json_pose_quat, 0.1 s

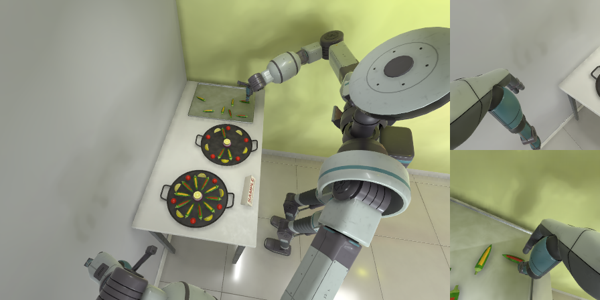R 583 -509 929, 13 1 -99, 13 -99 1, 11, tips 21 36 153, 23 80 154, 8 54 93. L 638 658 1152, 0 0 -100, -100 0 0, 119, tips 21 13 152, 30 -130 154, 6 -130 154. Base. Camera 333 611 1925, 19 -54 -82, -93 -37 3
{"right": {"position": [0.583, -0.509, 0.929], "rotation": [0.001, 0.996, 0.064, 0.063], "gripper": 0.011, "thumb": [0.021, 0.036, 0.153], "index": [0.023, 0.080, 0.154], "middle": [0.008, 0.054, 0.093]}, "left": {"position": [0.638, 0.658, 1.152], "rotation": [0.001, -0.707, 0.707, 0.000], "gripper": 0.119, "thumb": [0.021, 0.013, 0.152], "index": [0.030, -0.130, 0.154], "middle": [0.006, -0.130, 0.154]}, "base": [0.000, 0.000, 0.000]}

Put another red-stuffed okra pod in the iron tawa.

{"right": {"position": [0.583, -0.511, 0.927], "rotation": [0.002, 0.996, 0.063, 0.063], "middle": [0.008, 0.054, 0.092]}, "left": {"position": [0.638, 0.659, 1.150], "rotation": [0.000, -0.707, 0.707, 0.000]}}
